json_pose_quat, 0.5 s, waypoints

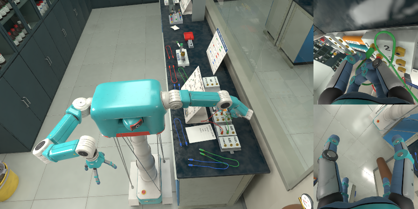R 402 -123 1289, 0 0 -100, 0 100 0, 126, tips 0 -73 123, 72 0 123, 0 72 123, -72 0 123. L -188 727 926, -69 -30 -66, 61 25 -75, 0, tips 0 -17 97, 9 0 125, 0 17 70, -7 0 123. Base. Camera 849 227 2226, -67 -5 -74, 3 100 -8
{"right": {"position": [0.402, -0.123, 1.289], "rotation": [0.001, 0.000, -1.000, -0.001], "gripper": 0.126, "thumb": [0.000, -0.073, 0.123], "index": [0.072, 0.000, 0.123], "middle": [0.000, 0.072, 0.123], "ring": [-0.072, 0.000, 0.123]}, "left": {"position": [-0.188, 0.727, 0.926], "rotation": [0.226, -0.506, -0.757, 0.347], "gripper": 0.000, "thumb": [0.000, -0.017, 0.097], "index": [0.009, 0.000, 0.125], "middle": [0.000, 0.017, 0.070], "ring": [-0.007, 0.000, 0.123]}, "base": [0.000, 0.000, 0.000]}

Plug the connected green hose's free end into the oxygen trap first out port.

{"right": {"position": [0.401, -0.120, 1.290], "rotation": [0.001, 0.000, -1.000, 0.000]}, "left": {"position": [-0.188, 0.721, 0.913], "rotation": [0.217, -0.508, -0.759, 0.344], "thumb": [0.000, -0.023, 0.085], "index": [0.001, 0.000, 0.122], "middle": [0.000, 0.018, 0.079], "ring": [0.001, 0.000, 0.119]}}
